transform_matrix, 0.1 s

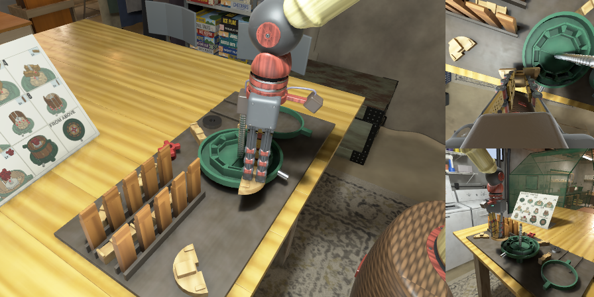R 445 133 126, 1 2 -100, 46 -89 -1, 23. Camera 196 548 558, 49 -60 -63, -76 -64 2
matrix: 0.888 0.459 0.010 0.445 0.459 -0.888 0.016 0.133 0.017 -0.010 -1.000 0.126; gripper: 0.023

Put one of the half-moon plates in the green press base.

matrix: 0.962 0.273 0.002 0.469 0.273 -0.962 -0.001 0.082 0.002 0.002 -1.000 0.125; gripper: 0.014
